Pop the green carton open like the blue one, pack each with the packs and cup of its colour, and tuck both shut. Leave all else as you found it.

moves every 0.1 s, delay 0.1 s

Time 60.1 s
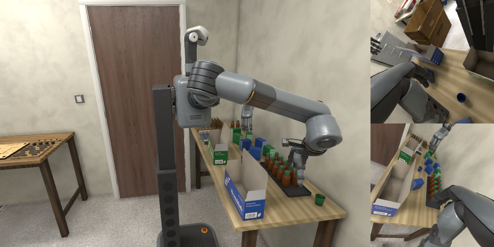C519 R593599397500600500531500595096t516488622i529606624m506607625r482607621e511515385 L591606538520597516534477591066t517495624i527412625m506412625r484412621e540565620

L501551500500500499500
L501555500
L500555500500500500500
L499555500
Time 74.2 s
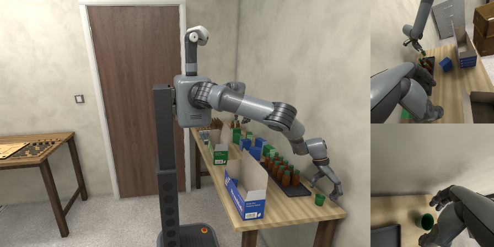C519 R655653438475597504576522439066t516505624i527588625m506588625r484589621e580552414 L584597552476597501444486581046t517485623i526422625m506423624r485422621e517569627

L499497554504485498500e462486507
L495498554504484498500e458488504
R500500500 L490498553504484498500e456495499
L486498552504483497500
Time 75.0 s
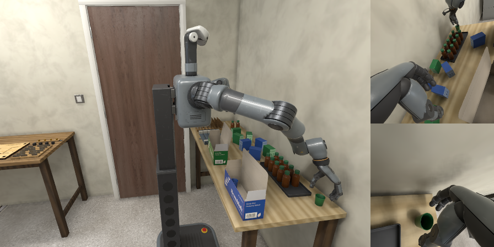C519 R655653438475597504576523439066t516505624i527588625m506588625r484589621e580552414 L578594598485599499411487544046t517485623i526422625m506423624r485422621e479567626

L468503545503482496500
L466504543502483495500
L463504541502483495500
L462505537502483495500
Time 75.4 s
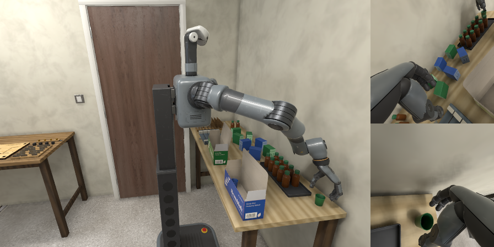C519 R655653438475597504576523439066t516505624i527588625m506588625r484589621e580552414 L565596618493600499402493519046t517485623i526422625m506423624r485422621e461573614

L467504531501485496500
L475503523501489497500
L487502513501494498500
L496502504
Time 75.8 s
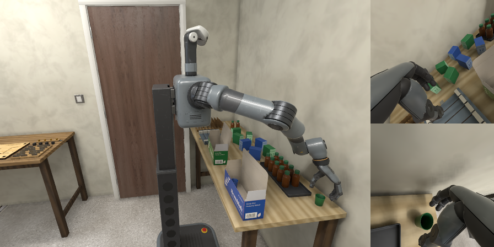C519 R655652438475597504576523439066t516505624i527588625m506588625r484589621e580552414 L551597632500600500400500497046t517485623i526422625m506423624r485422621e449577600

L500501500
hold
hold
hold
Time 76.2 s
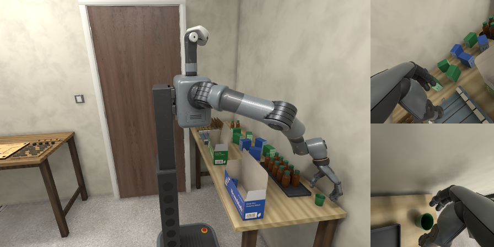C519 R655653438475597504576523439066t516505624i527588625m506588625r484589621e580552414 L550597633500600500400500496046t517485623i526422625m506423624r485422621e448577599

hold
L500500499
hold
hold
hold
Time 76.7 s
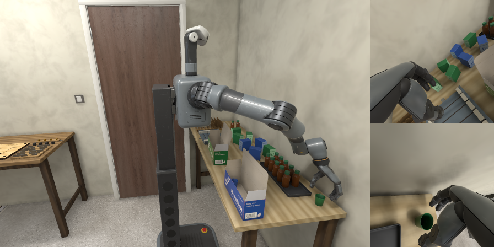C519 R655653438475597504576523439066t516505624i527588625m506588625r484589621e580552414 L550597633500600500400500496046t517485623i526422625m506423624r485422621e448577599

R498506496t500506500i500495500m500494500r500495500
R496513493t500511500i499490500m500489500r501489500
R496516495t500512500i499489500m500488500r501488500
R499515498t500511500i499489500m500488500r501488500
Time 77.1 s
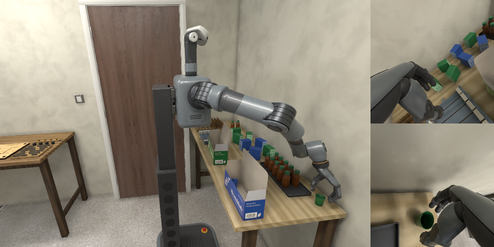C519 R654656436475597504576523439051t516513624i527581625m506580625r484581621e580553414 L550597633500600500400500496046t517485623i526422625m506423624r485422621e448577599

R500515499t500510500i499488500m500488500r501488500
R500514499t500509500i499487500m500488500r501488500
R500508500t501499500i500498500m500498500r501494500
Rt501503499i500500499m500502499
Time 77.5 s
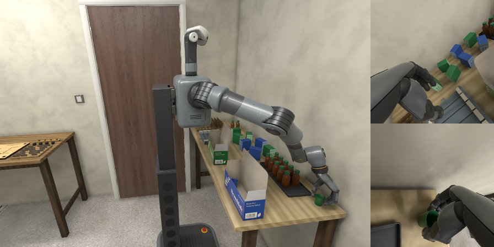C519 R654662436475597504576523439031t516520624i525569626m506568625r486566621e580557416 L550597633500600500400500496046t517485623i526422625m506423624r485422621e448577599

Rt501508498i500500499m500502499
Rt501510498i500497499m500499499
hold
Rt501509499i499493499m500495499r500497500
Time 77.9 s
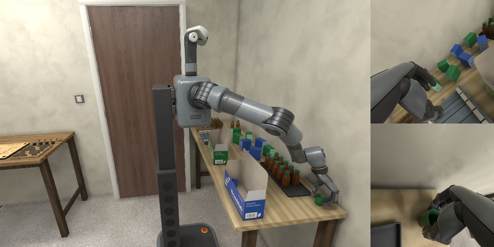C519 R654662436475597504576523439031t517523623i526570625m506570624r486565621e580558417 L550597633500600500400500496046t517485623i526422625m506423624r485422621e448577599

R500499500
R500491500
R500480501500499500500t500510498
R497468505499493500500
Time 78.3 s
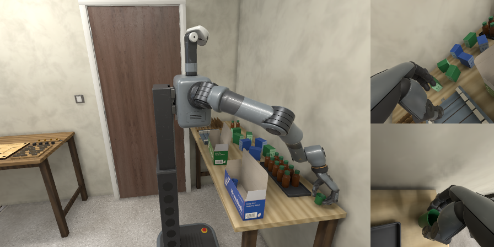C519 R654660436475597504576523439030t517522623i526569625m506569624r486563621e580557416 L550597633500600500400500496046t517485623i526422625m506423624r485422621e448577599

R492459511499486501500e497470484
R488457516499482502500
R485458520499482502500
R483460524498482502500
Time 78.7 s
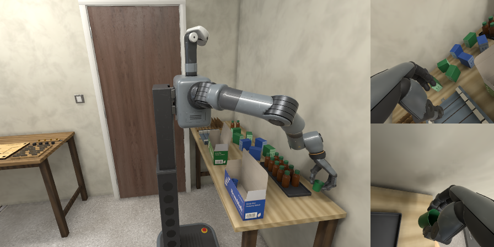C519 R650643442474596497587523456030t516523623i526569625m506569625r486563621e578545409 L550597633500600500400500496046t517485623i526422625m506423624r485422621e448577599

R480462527498481503500
R477465531499481503500
R475467533499481503500e496480496
R473470534499482503500e498481499
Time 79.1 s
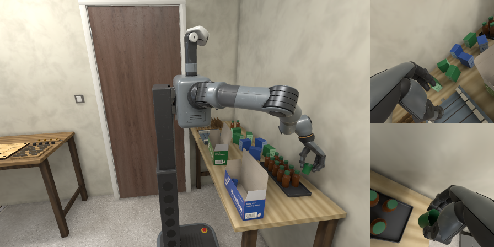C519 R641626454473595487595524481030t516523623i526569625m506569625r486563621e574536404 L550597633500600500400500496046t517485623i526422625m506423624r485422621e448577599

R471472536499482503500e500484502
R469474537499482503500
R467476538499482502500
R466480538499483502500
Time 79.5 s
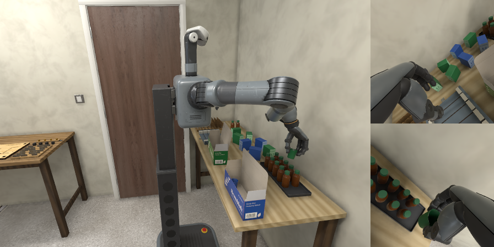C519 R629614470475594478596527508030t516523623i526569625m506569625r486563621e574529405 L550597633500600500400500496046t517485623i526422625m506423624r485422621e448577599

R466482539500484503500
R465483540500484503500e509492512
R464485539500483502500t502509499e510492515
R464487539500484502500e512494519
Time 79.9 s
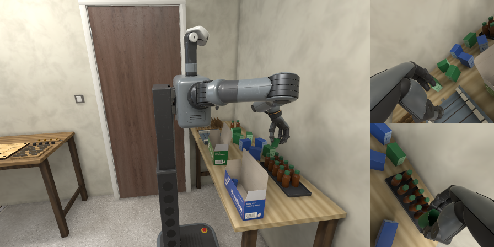C519 R614606487479593471590530531030t516523623i526569625m506569625r486563621e577526409 L550597633500600501400500496046t517485623i526422625m506423624r485422621e448577599

R463488538500484502500
R462489538500484502500
R461490538500484502500
R461491538500483502500
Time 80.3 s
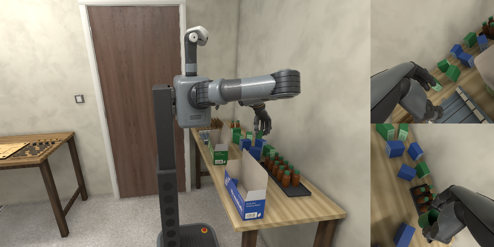C519 R598601504484593467579532552030t517522624i526569625m506569625r486563621e583524418 L550597633500600500400500496046t517485623i526422625m506423624r485422621e448577599

R461492537500483502500e513495534
R459493536500482502500
R459494535501482502500
R460496533501482502500
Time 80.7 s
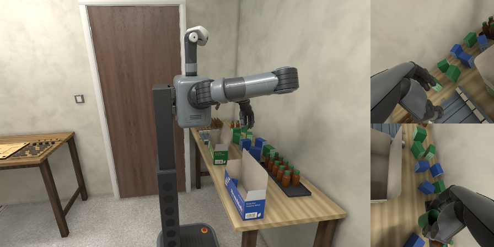C519 R581598521491592463561534571030t517522624i526569625m506569625r486563621e589523432 L550597633500600501400500496046t517485623i526422625m506423624r485422621e448577599

R462498530501481502500
R464501526501481502500
R465504523501482501500
R467510520501482501500e501505530
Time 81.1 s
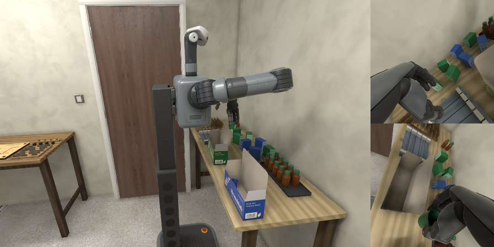C519 R565598534500593462538535586030t517522624i526569625m506569625r486563621e592524448 L550597633500600500400500496046t517485623i526422625m506423624r485422621e448577599

R470517517501482501500
R474529513501482501500
R478540509501484501500
R485548505501488501500
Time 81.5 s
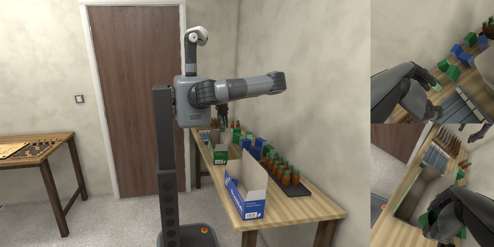C519 R553608542509593464513535593030t517522624i526569625m506569625r486562621e592529461 L550597633500600500400500496046t517485623i526422625m506423624r485422621e448578599

R492550502501491501500
R496545500501495501500
R498535499e498519504
R499519499500499500500e499509502
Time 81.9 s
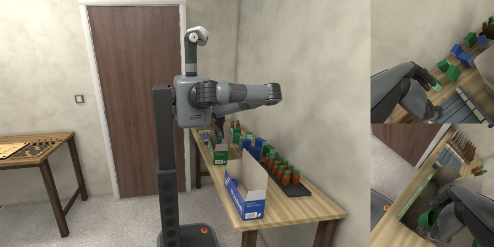C519 R549628543512593466502534594030t517522624i526569625m506569625r486562621e592541466 L550597633500600500400500496046t517485623i526422625m506423624r485422621e448578599

R500506500e500503500
Re500501500
hold
hold
hold
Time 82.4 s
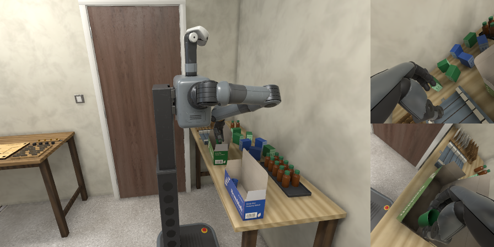C519 R549631543513593466501534594030t517522624i526569625m506569625r486562621e591544467 L550597633500600500400500496046t517485623i526422625m506423624r485422621e448577599

R501499500
Rt500510498
hold
hold
R502508504500501501500
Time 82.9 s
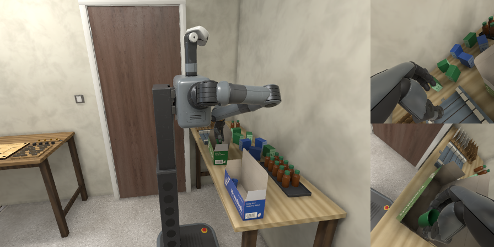C519 R550631543513593466501534594030t516523624i526569625m506569625r486562621e592544467 L550597633500600500400500496046t517485623i526422625m506423624r485422621e448577599

R504517508500501502500
R503527506
R501535502
R499538500501500500500
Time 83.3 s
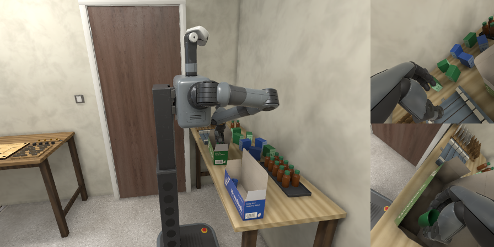C519 R551640545511593465502535594030t516523624i526569625m506569625r486562621e591548469 L550597633500600500400500496046t517485623i526422625m506423624r485422621e448577599

R499537500e493522505
R500534500
R500529500
R500522500
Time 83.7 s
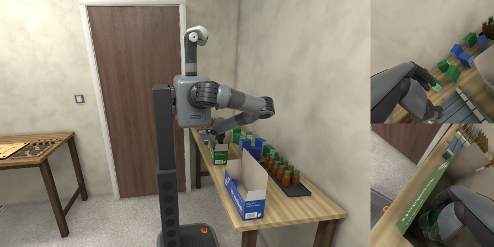C519 R551656545511593466502534594030t516523624i526569625m506569625r486562621e588558471 L550597633500600500400500496046t517485623i526422625m506423624r485422621e448577599

R500514500
R500507500
hold
hold
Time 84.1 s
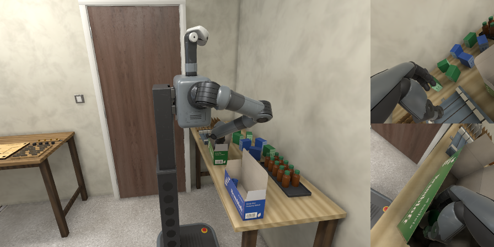C519 R551661545511593466502534594030t516523624i526569625m506569625r486562621e586563471 L550597633500600500400500496046t517485623i526422625m506423624r485422621e448577599

hold
R500499500t501505499i500497499m500498499
R500498500t499500500i500499500m500499500
Rt500499500i500501500m500501500r500501500
R500498499t500499500i500502500m500502500r500502500
R500498499t500498500i500503500m500503500r500503500
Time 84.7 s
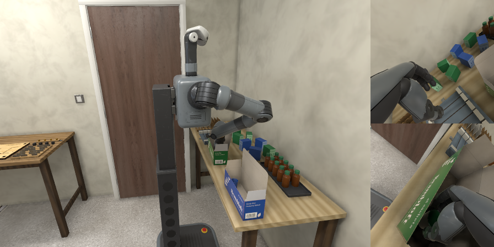C519 R551661545511593466502534594032t515521624i526570625m506569625r486563621e586563471 L550597633500600500400500496046t517485623i526422625m506423624r485422621e448577599

R500497500t500497500i500503500m500503500r500504500
R500491500t501495500i501506500m500507500r499511500
R500484500r499511500
R500474500t501498500r499509500
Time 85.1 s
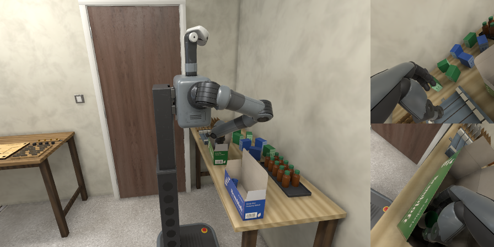C519 R551659545511593466502534594040t516518624i526574625m506574625r485569621e587562471 L550597633500600500400500496046t517485623i526422625m506423624r485422621e448577599

R500466499m500501500e508476498
R500463499
R500463500
R500461500
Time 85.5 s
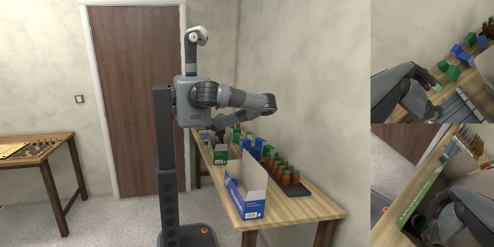C519 R551645545511594466502534594046t516516624i526578625m506578625r485577621e590553469 L550597633500600500400500496046t517485623i526422625m506423624r485422621e448577599

R501458499
R501453498e505467493
R501449497e504464492
R502447496499501500500e503464489
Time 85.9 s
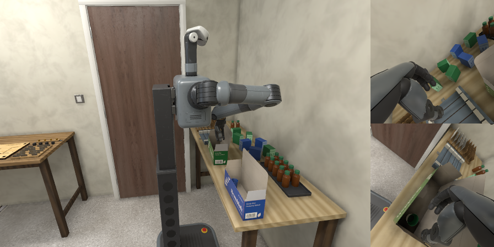C519 R551626545511594467502533594046t516516624i526578625m506578625r485577621e592541466 L550597633500600500400500496046t517485623i526422625m506423624r485422621e448577599

R503447494
R505447491
R506447488
R508448485499499500500
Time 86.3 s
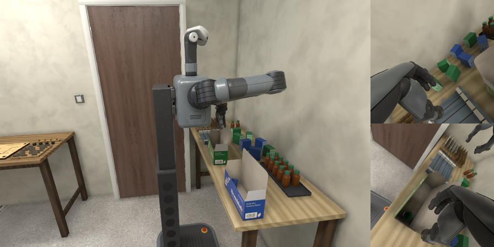C519 R552603542510594466502534594046t516516624i526578625m506578625r485578621e592526460 L550598633500600500400500496046t517485623i526422625m506423624r485422621e448577599

R510450482
R513452479
R516455476498500500500
R520458472e487481460
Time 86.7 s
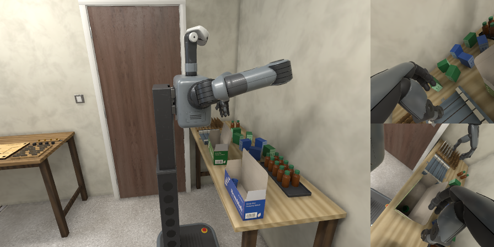C519 R556581534511593466501534594046t516516624i526578625m506578625r485578621e590515446 L550598633500600500400500496046t517485623i526422625m506423624r485422621e448577599

R524463468
R528470465499500500500e488507455
R529476464e496535461 L500499499
R527485468e505563475
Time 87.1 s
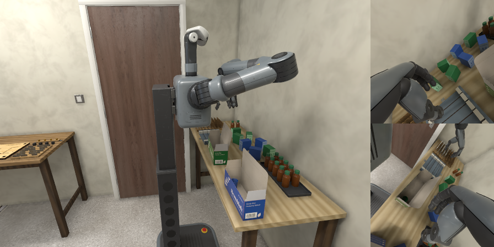C519 R565564520512593465501535594046t516516624i526578625m506578625r485578621e584512427 L550597633500600500400500496046t517485623i526422625m506423624r485422621e448577599

R524493474499502500500e506566489
R522497478e499545488
R522499476499502500500e493536484
R526502467500504500500e487545482
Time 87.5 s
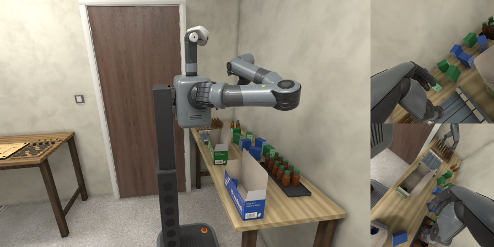C519 R575560507511593465502535594046t516516624i526578625m506578625r485578621e584535418 L550597633500600500400500496046t517485623i526422625m506423624r485422621e448577599

R531506459501506499500e479544475
R533511455501507499500e473540472
R532514454501509499500e469533471
R529518454502510499500e464531472
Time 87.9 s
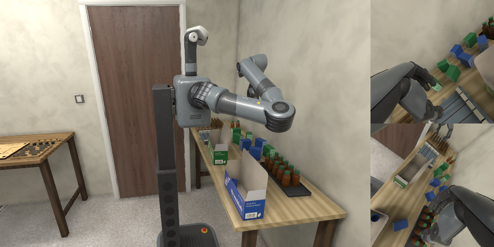C519 R587562491510593466509533594046t516516624i526578625m506578625r485578621e575553408 L550597633500600500400500496046t517485623i526422625m506423624r485422621e448577599

R525520455502512498500
R521522454503514498500e455523473
R517522454504514498500e452515474
R512520458503513499500e450488467
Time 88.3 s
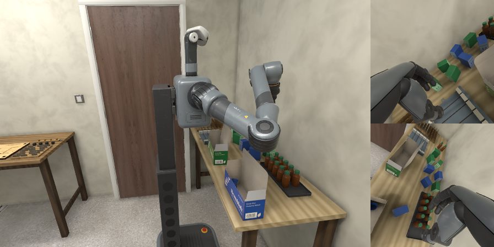C519 R598570471506595469526529592046t516516624i526578625m506578625r485578621e557564396 L550597633500600500400500496046t517485623i526422625m506423624r485422621e448577599

R509518463503513499500e452475469
R506517464503513498500e451482476
R503518462504515498500e449485482
R500518459504516498500e447493487
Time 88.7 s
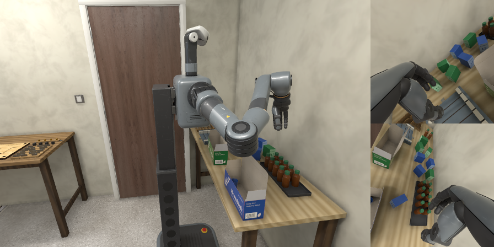C519 R601578454503596473544523587046t516516624i526578625m506578625r485578621e536559384 L550597633500600500400500496046t517485623i526422625m506423624r485422621e448577599

R496518456504517498500e445497492
R494517455505518498500e445497496
R491517455505518498500e447492500
R488516457505518499500e447494503
